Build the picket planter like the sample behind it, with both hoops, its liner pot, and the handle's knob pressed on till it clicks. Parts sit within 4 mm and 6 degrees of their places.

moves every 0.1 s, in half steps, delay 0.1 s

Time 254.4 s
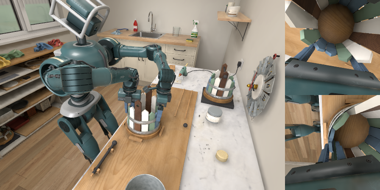C532 R482633416496600500599504490021e450554353 L519633412489599502509499600106e516574486

hold
hold
R509500501 L488506496500500506505
R498496505501498491500 L501502497500500504500
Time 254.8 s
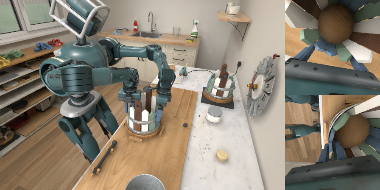C532 R482633416496600500599504490021e450554353 L519633412489599502509499600106e516574486

R497474503500498494500 L525498497500498504500
R497446503 L548494501498488505460
R500412500e472458500 L547488521497458510460e509496524
R501390497500502500500e464452501 L534482543498426516460e521492559
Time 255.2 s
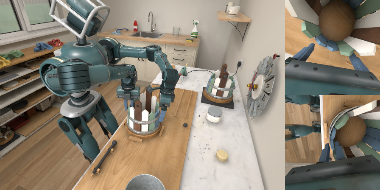C532 R481625416500600500600500491018e446549352 L525632412486599500503500600102e517575487

R502380484500504500500e455456496 L522478556499408520460e526494582
R506386466500510500540e453468488 L512480560501404523460e521498593
R512398437500518500540e447482480 L510480558501404525460e516498597
R517414412501522502540e446494476 L507480557503404525500e509496595
